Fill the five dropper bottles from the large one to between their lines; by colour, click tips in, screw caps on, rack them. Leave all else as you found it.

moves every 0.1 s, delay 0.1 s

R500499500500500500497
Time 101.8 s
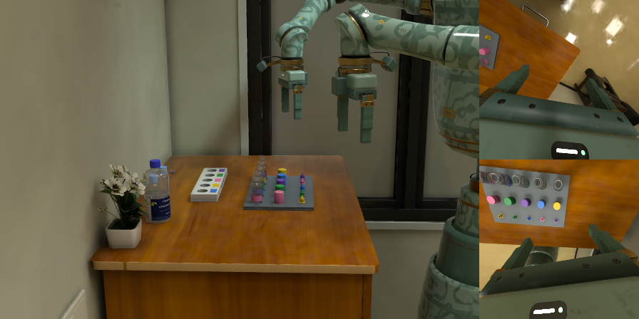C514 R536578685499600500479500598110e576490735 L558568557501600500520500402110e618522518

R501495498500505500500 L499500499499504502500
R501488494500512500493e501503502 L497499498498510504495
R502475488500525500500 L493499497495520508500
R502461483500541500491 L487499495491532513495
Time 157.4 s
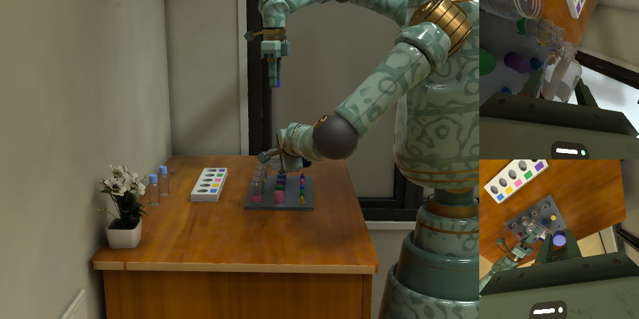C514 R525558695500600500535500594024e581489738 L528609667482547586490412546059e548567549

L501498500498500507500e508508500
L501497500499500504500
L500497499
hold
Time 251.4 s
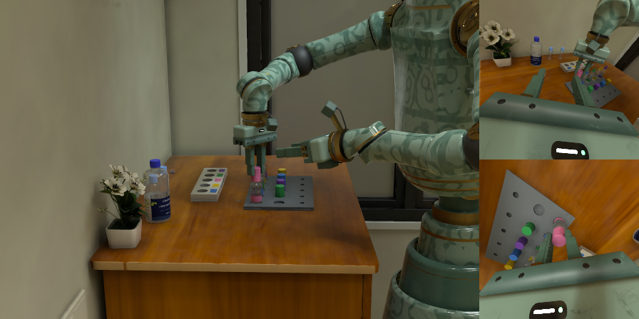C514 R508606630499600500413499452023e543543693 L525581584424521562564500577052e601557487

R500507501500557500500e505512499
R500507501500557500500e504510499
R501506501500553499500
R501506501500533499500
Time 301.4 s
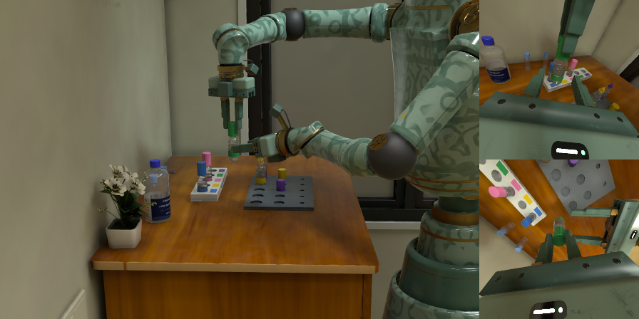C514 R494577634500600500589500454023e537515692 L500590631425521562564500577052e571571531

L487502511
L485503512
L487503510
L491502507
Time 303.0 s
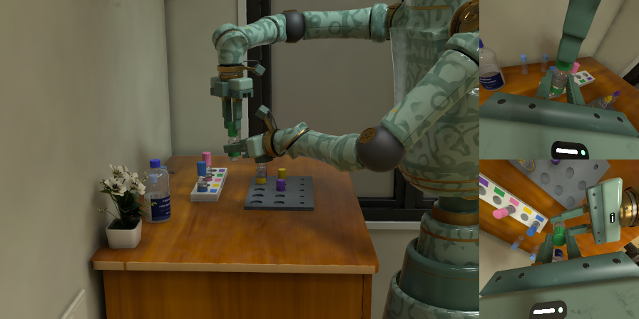C514 R494577634500600500554500416023e537517692 L493591637425521562564500577027e568570539

R500499500500554500500
R500499500500554500500
R500499500500554500500
R501499500500554500500
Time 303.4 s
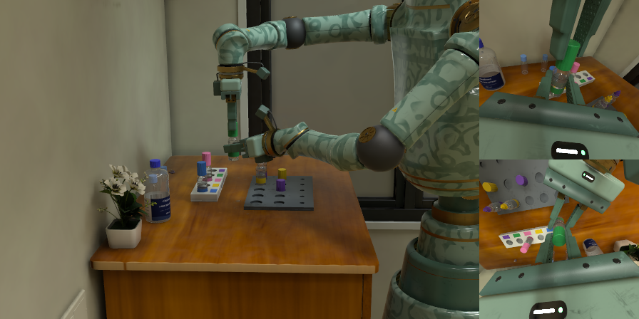C514 R494577634500600500476500403023e537522692 L493591637425521562564500577027e568570539

R501499499500554500500
R501498499500554500500
R500498499500554500500
R500499500500555500500
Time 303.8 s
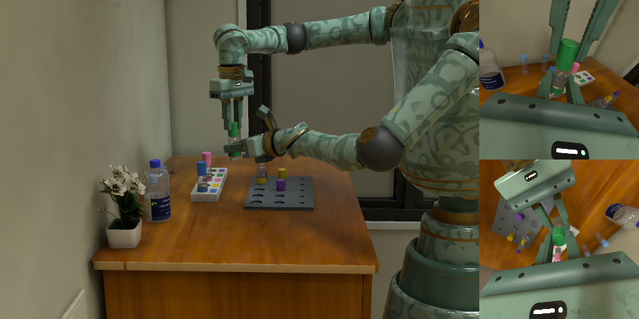C514 R494577634499600501413500450023e537526692 L493591637425521562564500577027e568570539

R500499500500554500500
R501498500500554500500
R501498499500554500500
R500498499500551501500
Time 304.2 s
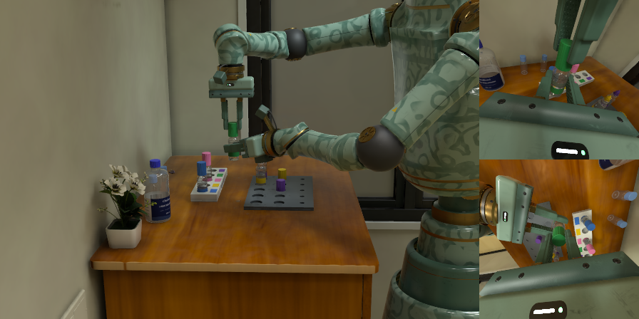C514 R494577634500600501404500527023e538530691 L493591637425521563565500576027e568570539

R500499500500534500500
hold
hold
hold
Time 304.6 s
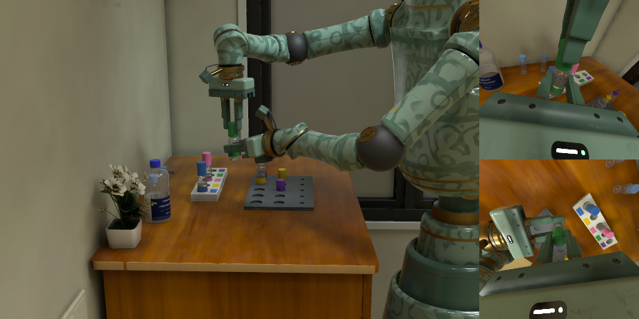C514 R494577635500600501415500553023e538532691 L493591637426521563565500576026e568570539

hold
hold
hold
L500500500500499500526
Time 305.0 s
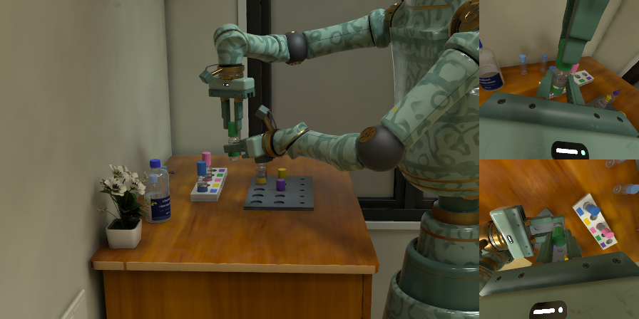C514 R494577635500600501415500553023e538532691 L493591637425521563565500576026e568570539

hold
L500499500
hold
R500498502500499501500 L502498499
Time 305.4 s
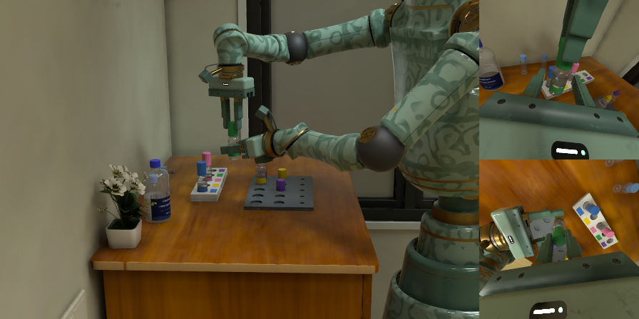C514 R494577634500600500416500554023e538532690 L493591637425521563564500577052e568570539

R497495509500495501500 L506497495
R493493520500489500500 L512496490
R487495536499479499500 L520494481
R482497550499471500500 L526493472
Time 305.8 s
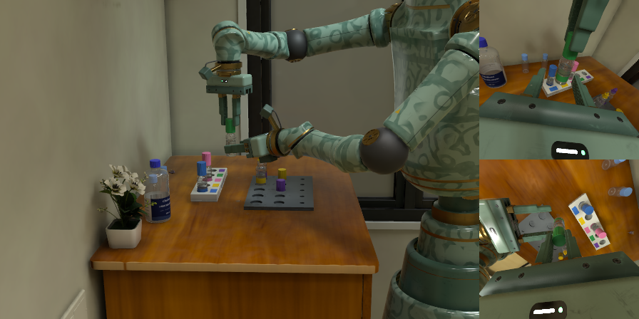C514 R490575643500600500408500538023e539529696 L498590632425521563564500577052e570571533

R479499558500467500500 L527493464e520504460
R478500560501466500500 L527493459e523501457
R477501560500465500500 L526493455e525495456
R478505559500465501500 L525492454500500501500e527491456
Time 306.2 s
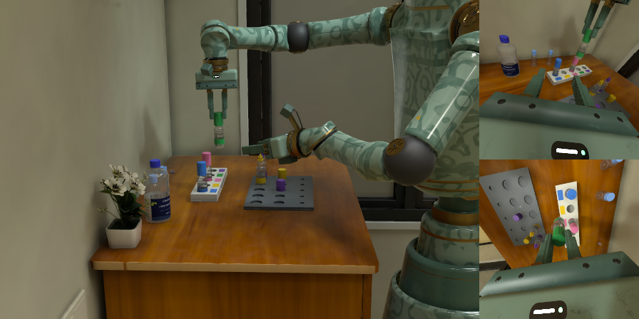C514 R482575666500600500400500496023e542525704 L508587617425521563564500577052e577571519

R482518552500465501500 L526493454e529488457
R486532541500465501500 L526494455
R491544525500466500500 L525494454
R496548511501469500500 L523494457
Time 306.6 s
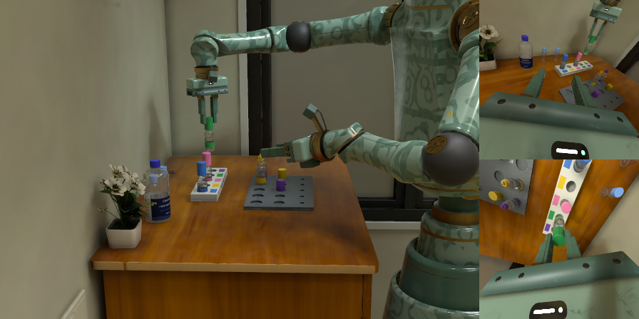C514 R475585686500600499415500447023e544525708 L519585598425521562564500577052e589566500

R500538502501476501500 L518495467
R501524499500485501500 L512496479
R501511498499493500500 L506498490
R501503499500498500500
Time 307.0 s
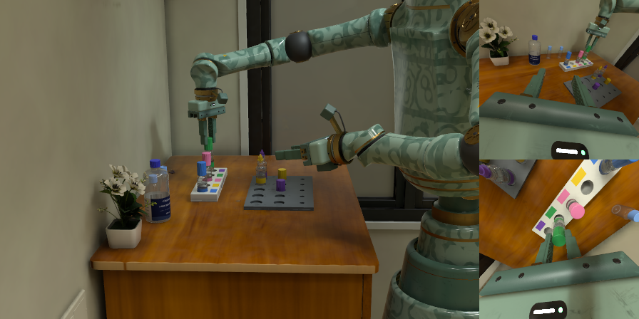C514 R475599688500600500436500423023e544532705 L525583585425521563564500577052e601559488

hold
hold
hold
hold
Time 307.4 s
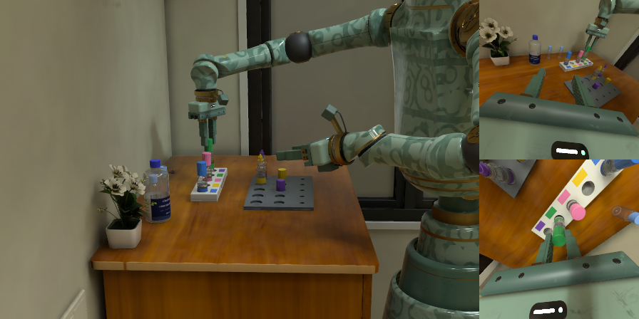C514 R475599688500600500436500423023e544532705 L525583585425521563564500577052e601559488

hold
hold
L501499500
hold
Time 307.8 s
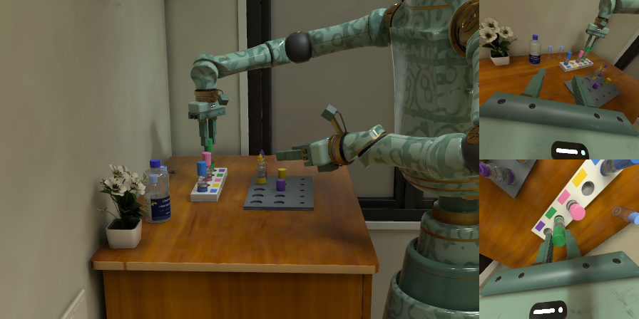C514 R475599688500600500436500423023e544532705 L525583585425521563564500577052e601559488

R500500500
R500502499
R500504499
R500505500
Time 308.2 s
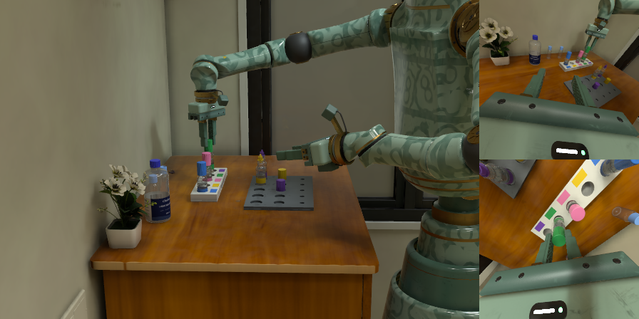C514 R474600687500600500436500423023e544533704 L525583585425521563564500577052e601559488

R501506501
R501505500
R501504500
hold
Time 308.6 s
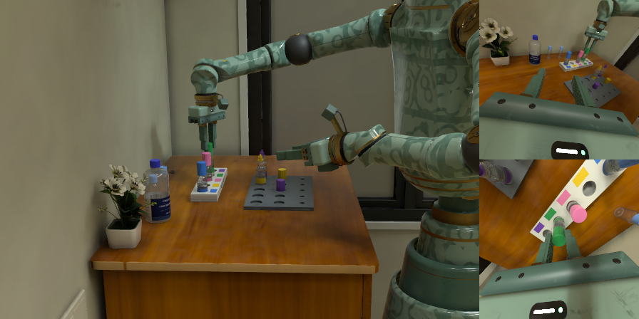C514 R475603688500600500436500423023e544534704 L525583585425521563564500577052e601559488

hold
R500499500
hold
hold
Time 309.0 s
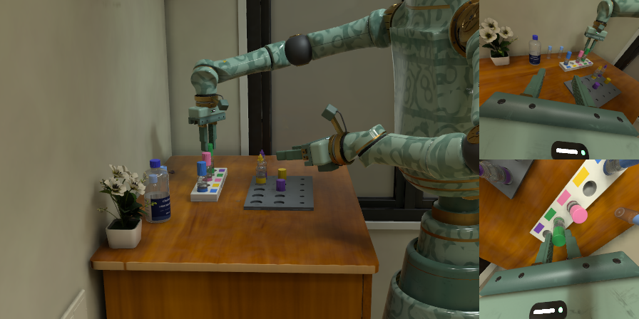C514 R474603688500600500436500423023e544534704 L525583585425521563564500577052e601559488

hold
R500501500
R501503500
R501506500
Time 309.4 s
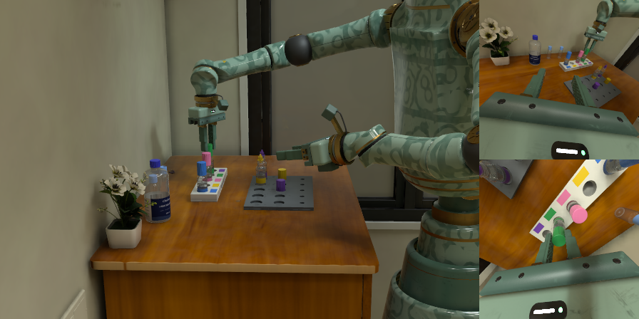C514 R475604688500600500436500423023e544534703 L525583585425521563564500577052e601559488

R500507500
R500506500
R501504500
R501502500
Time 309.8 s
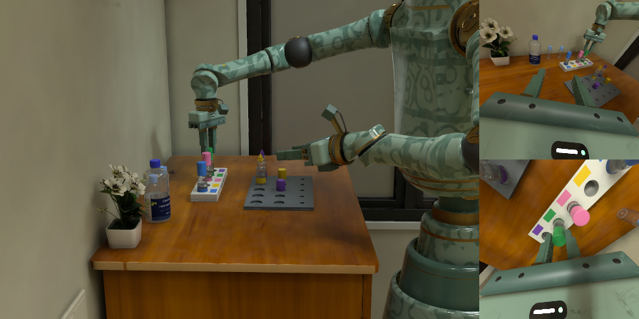C514 R474606688500600500436500423023e544536702 L525583585425521563564500577052e601559488

R500500500500500500515
R500500500
hold
hold
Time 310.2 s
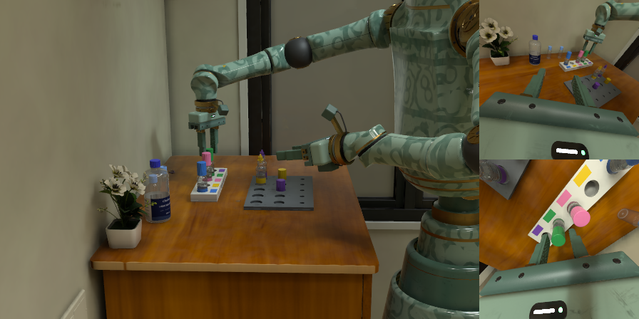C514 R474607687500600500436500423038e544536702 L525583585425521563564500577052e601559488

hold
hold
hold
hold
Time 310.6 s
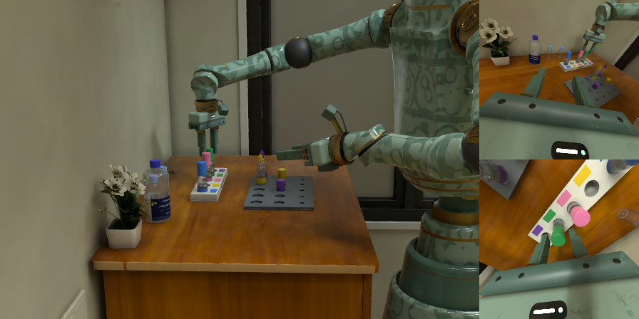C514 R474607687500600500436500423038e544536702 L525583585425521563564500577052e601559488

hold
R501493500
R500486500500499500500
R500480500500494500500
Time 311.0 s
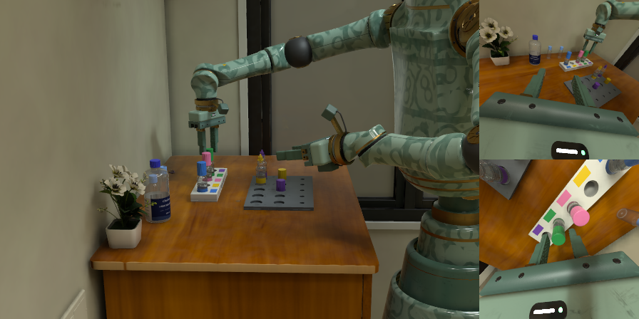C514 R474604688500600500436500423038e544534703 L525583585425521563564500577052e601559488

R501477500500487500500
R504484500500474500500
R508493500499461500500
R520498499499451499500
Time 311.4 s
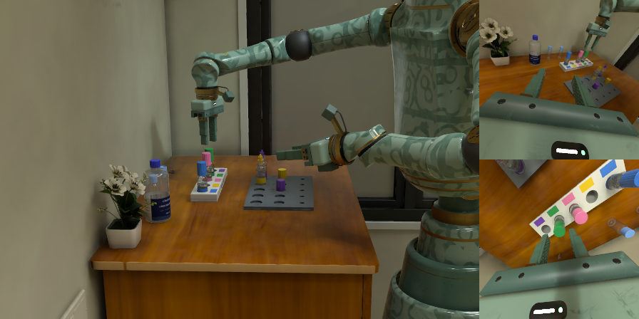C514 R476598687500600500461500408038e544531706 L525583585425521563564500577052e601559488

R531499498499447500500
R540499498499445500500
R545499497500444499500
R546499497500444499500
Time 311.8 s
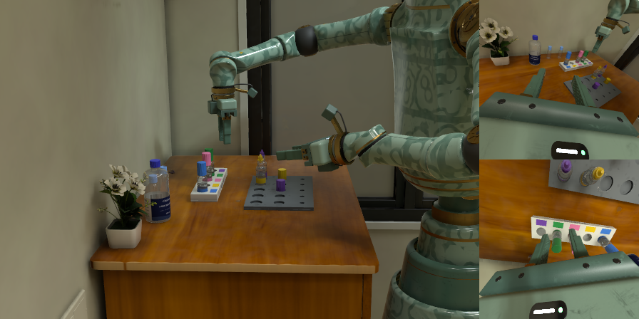C514 R489597687499600500539500408038e551528717 L525583585425521563564500577052e601559488

R547500497499445499500
R547500497499445499500
R547500497499445499500
R546500497499445499500
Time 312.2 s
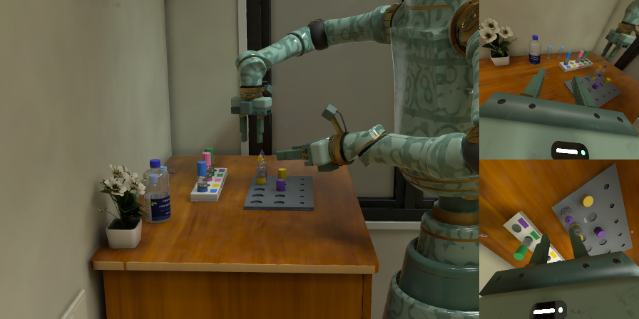C514 R512598685499600500597501476038e564524731 L525583585425521563564500577052e601559488

R544503497499444499500
R536512498500444499500
R527523499500445499500
R515534499499448499500
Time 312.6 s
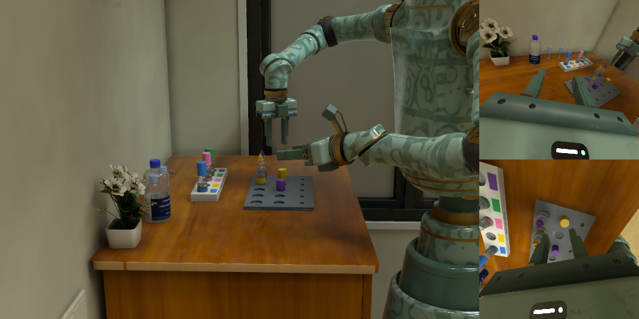C514 R527603684500600500583500556038e571523736 L526583585425521563564500577052e601559488

R506539500499453499500
R502532500500465500500
R501519500500478500500
R500508500500489500500
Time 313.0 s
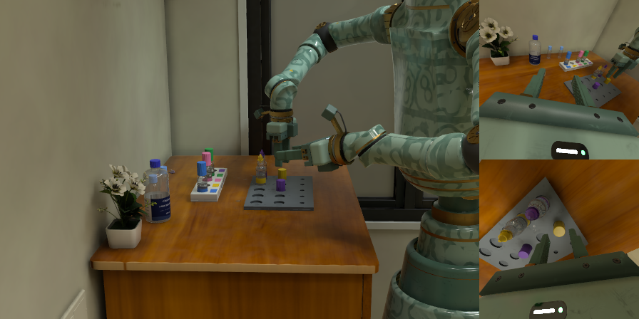C514 R528616684500600500542500591038e568527733 L525583585425521563564500577052e601559488

hold
hold
hold
hold
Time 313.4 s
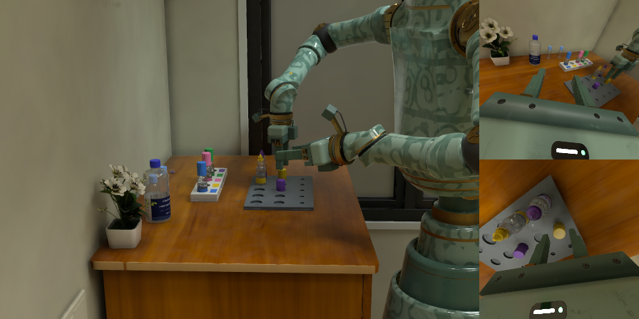C514 R528617684500600500539500592038e568528733 L525583585425521563564500577052e601559488

hold
hold
R500502500
R500506500
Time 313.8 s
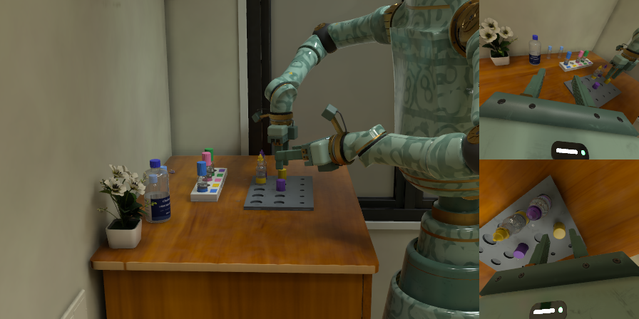C514 R528617684500600500539500592038e568528733 L525583585425521563564500577052e601559488

R500510501
R500511501
R501509501
R501507501
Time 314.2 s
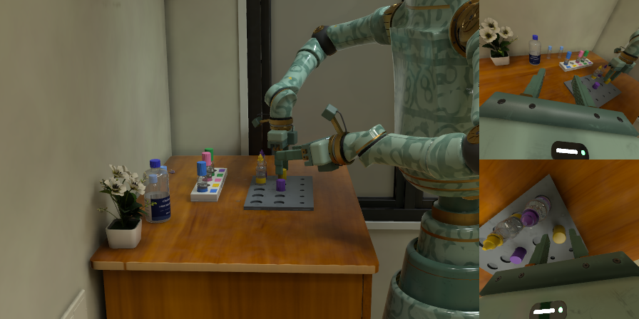C514 R528622684500600500539500592038e567530732 L525583585425521563564500577052e601559488

hold
hold
R500500499500500500479
Re498497499
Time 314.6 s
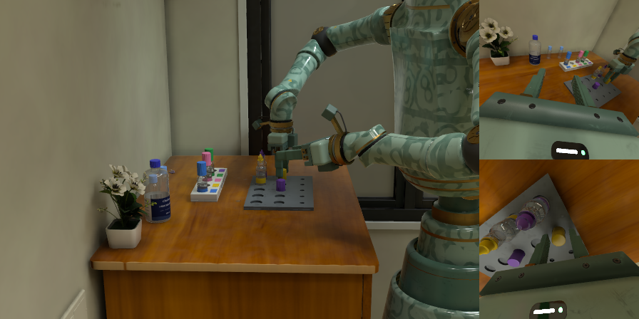C514 R528623684500600500539500592032e567530732 L525583585425521563564500577052e601559488

hold
hold
hold
hold
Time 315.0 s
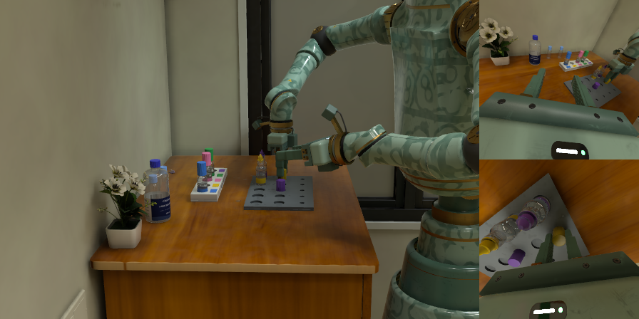C514 R528623684500600500539500592023e566529731 L525583585425521563564500577052e601559488

R500498500500500500490
R500496500
R500496500
R500495500
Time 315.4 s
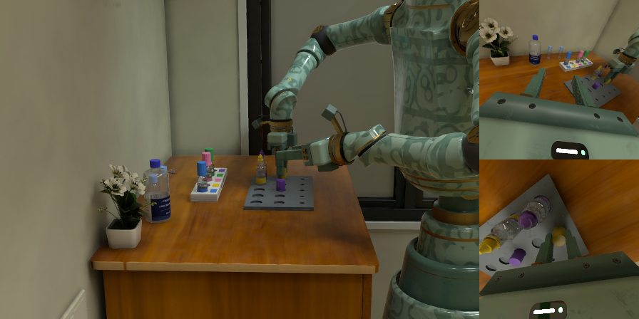C514 R528622684500600500539500592023e566529732 L525583585425521563564500577052e601559488

R500491500
R498484498
R492471494
R487460490
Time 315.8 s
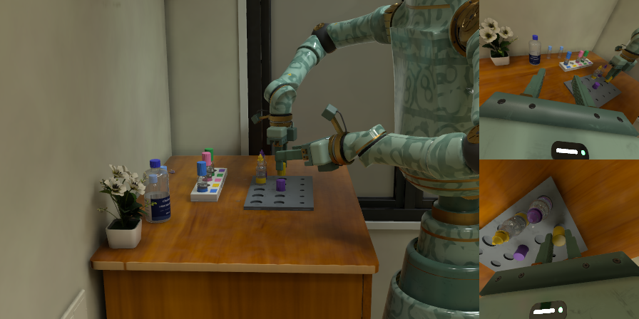C514 R527614683500600500539500592023e567526733 L525583585425521563564500577052e601559488

R480456486
R476458482
R475469481
R477482482
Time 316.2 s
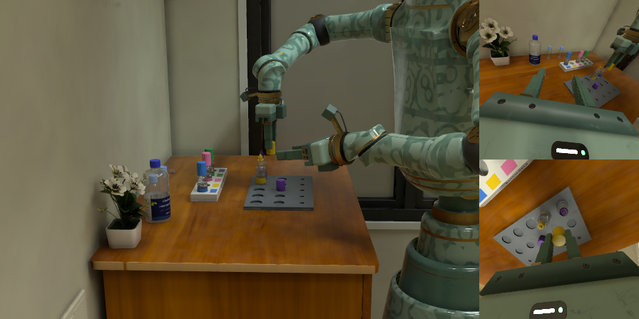C514 R517597676500600500539500592023e561520729 L525583585425521562564500577052e601559488

R484495487
R490504492
R495505496
hold
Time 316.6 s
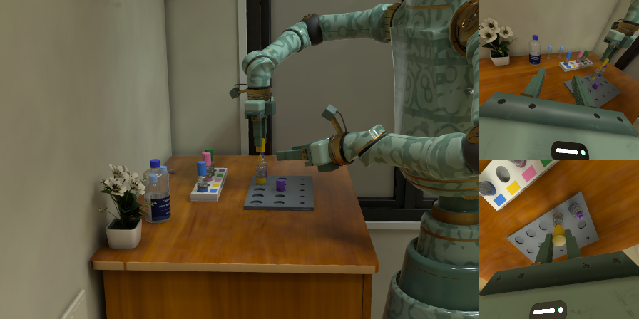C514 R512597672501600500539499592023e556520724 L525583585425521562564500577052e601559488

hold
hold
hold
hold
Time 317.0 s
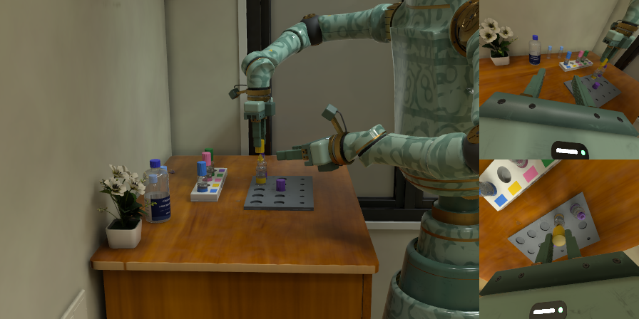C514 R512597672500600500539500592023e556520724 L525583585425521563564500577052e601559488

hold
R501502501
R501505501
R501508501
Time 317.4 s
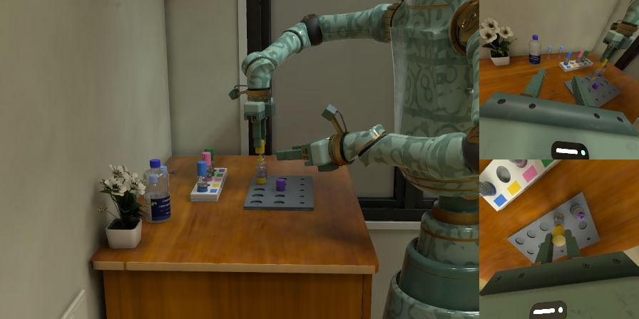C514 R512598672500600500539500592023e556521724 L525583585425521563564500577052e601559488

R501509501
R501509500
R500509500
R500508500
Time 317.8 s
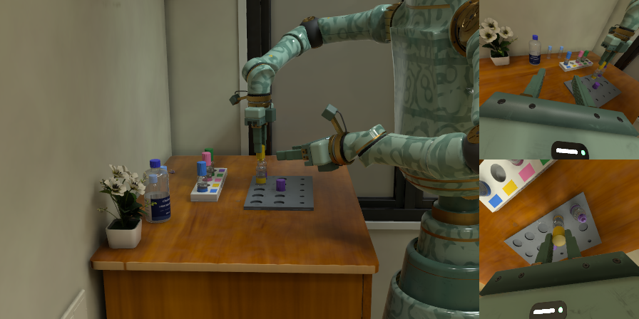C514 R512602672501600500539500592023e556522724 L525583585425521563564500577052e601559488

R500505500
R500502500
hold
R501500500
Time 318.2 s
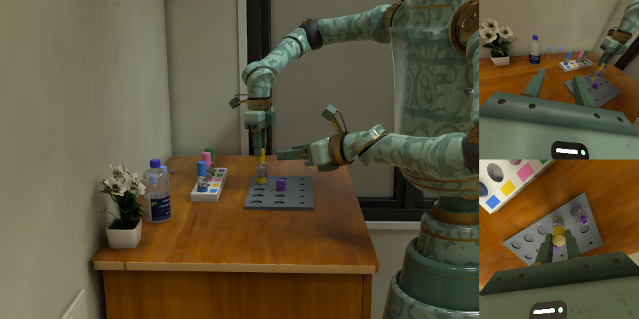C514 R512604672500600500539500592023e556524723 L525583585425521563564500577052e601559488

hold
hold
hold
hold
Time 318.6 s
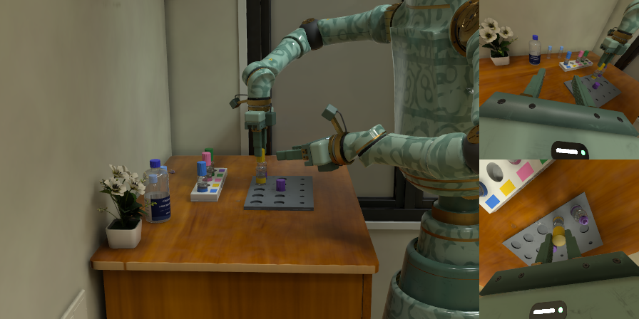C514 R512604672500600500539500592023e556524724 L525583585425521563564500577052e601559488

hold
R500501500
R500504500
R501507500
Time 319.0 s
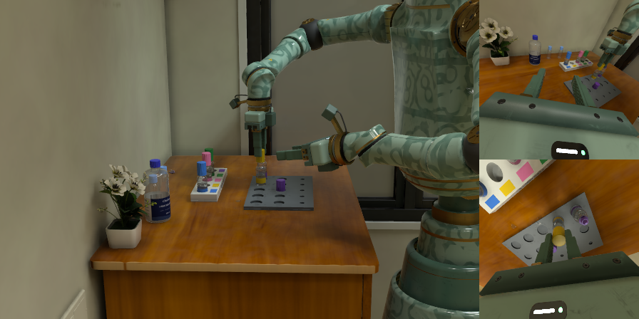C514 R512605672500600500539500592023e556524723 L525583585425521563564500577052e601559488

R501508500
R500508500
R500510500
hold
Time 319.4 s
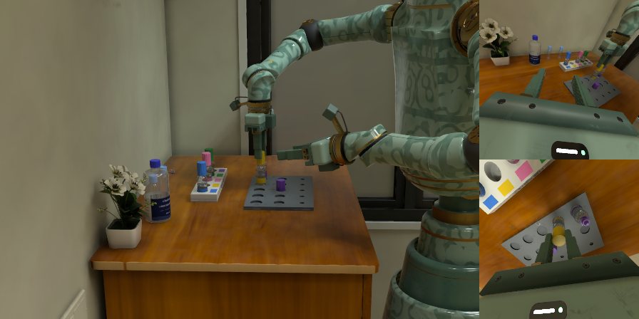C514 R512606672500600501539499592023e555525723 L526583585425520563564500577052e601559488

R501510501499504501500
R501510501499523501500
R500510501500544500500
R500510501500554500500
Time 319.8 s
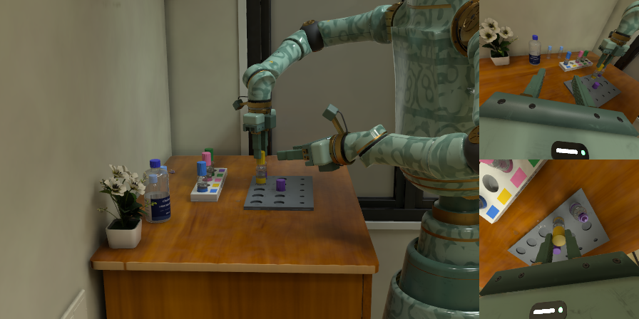C514 R512606672500600501559500581023e556525723 L526583585425521563564500577052e601559488

R500510501500556501500
R501510501500557501500
R501510501501557500500
R500510501501557500500
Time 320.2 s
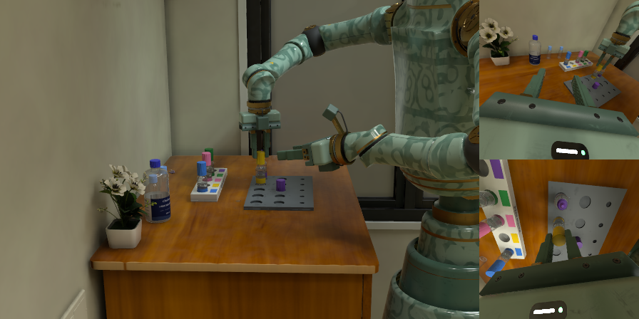C514 R512606672500600500600500500023e557530724 L526583585425521563564500577052e601559488

R501510501501556500500
R501509502501556500500
R501509502501557500500e503509500
R501509501501557500500
